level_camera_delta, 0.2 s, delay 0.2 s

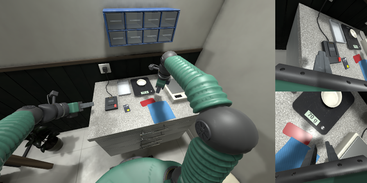R 145 442 461, 1 96 27, 36 -25 90, 28. L -286 456 343, 38 63 68, 91 -39 -14, 0. Base. Head -14 45. Camera 1316, 0 71 71, 100 0 0

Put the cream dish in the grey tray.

R486501510503492498500 L500500500500500500501 B500500500
